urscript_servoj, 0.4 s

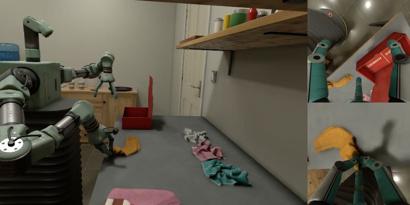R joints 35 57 -44 138 -151 93 -3, 410 -194 35, 39 35 -85, -64 -57 -52, 1, tips 0 -6 148, 7 5 149, -9 6 149. L joints 88 70 -63 131 -128 140 84, 338 330 199, 0 0 -100, 26 97 0, 142, tips 0 82 147, 71 -41 147, -71 -41 147. Torso joints 306. Base. Camera 517 -1080 443, 9 98 -20, 100 -9 4
servoj([0.6192, 1.0004, -0.7712, 2.4145, -2.6428, 1.6194, -0.0589]) # right
rq_move(253) # right
set_thumb([0.000, -0.006, 0.148]) # right
set_index([0.007, 0.005, 0.149]) # right
set_middle([-0.009, 0.006, 0.149]) # right
servoj([1.5355, 1.2150, -1.1047, 2.2799, -2.2352, 2.4483, 1.4721]) # left
rq_move(0) # left
set_thumb([0.000, 0.082, 0.147]) # left
set_index([0.071, -0.041, 0.147]) # left
set_middle([-0.071, -0.041, 0.147]) # left
set_torso([0.306])
set_base([0.000, 0.000, 0.0000])

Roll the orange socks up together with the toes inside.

servoj([0.6043, 1.0387, -0.7713, 2.4176, -2.6052, 1.6068, -0.0933]) # right
rq_move(192) # right
set_thumb([0.000, 0.021, 0.131]) # right
set_index([-0.024, -0.014, 0.122]) # right
set_middle([0.025, -0.014, 0.122]) # right
set_base([0.000, 0.000, 0.0006])
